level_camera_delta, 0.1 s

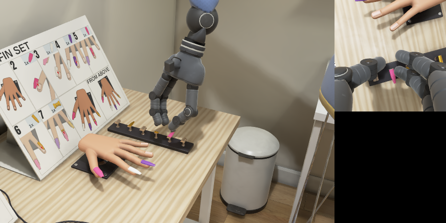R 22 512 860, -27 93 -25, -74 -3 68, 15, tips 0 -19 177, 15 18 178, -15 18 178. Base. Camera 599, 2 49 87, 100 -4 0

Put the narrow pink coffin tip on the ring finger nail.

R506507514516484488501t500500500i500500500m500500500 B500500500
